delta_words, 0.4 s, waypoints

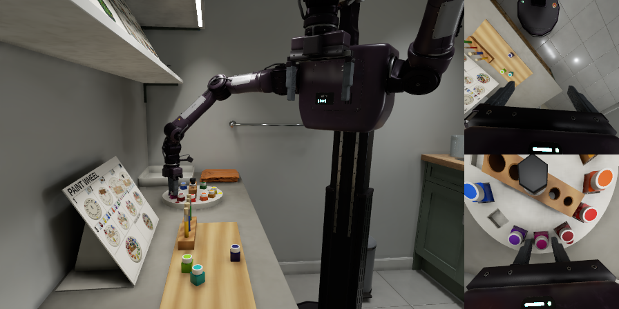R -270 413 1271, 0 100 0, 59 0 -80, 40. L 182 -16 625, 0 100 0, 78 0 -63, 110. Base. Camera 470, 0 18 98, 100 -1 0

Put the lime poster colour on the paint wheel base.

R right 5 up 37 near 24 L away 1 tipaway 0 B500500500
